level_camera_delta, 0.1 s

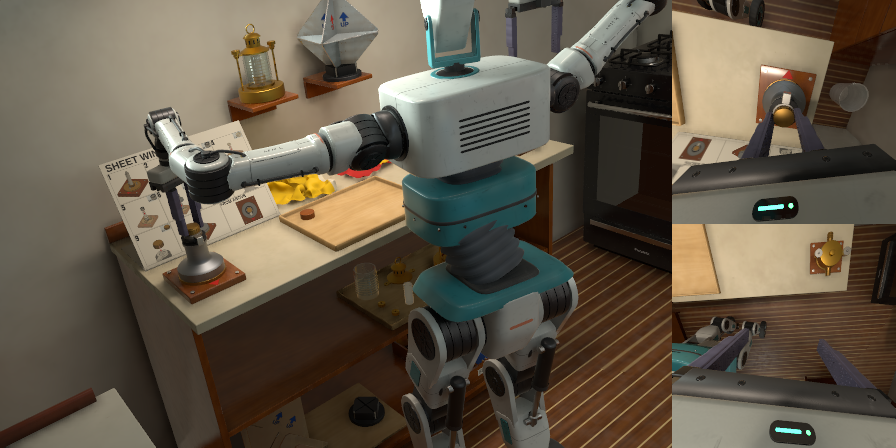R 472 431 1769, 0 100 0, 91 0 41, 128. L -438 648 1418, 0 100 0, -59 0 -81, 38. Base. Camera 1648, -6 44 90, 99 13 0

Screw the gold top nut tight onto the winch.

R500500500 L501500500500501500490 B500500500
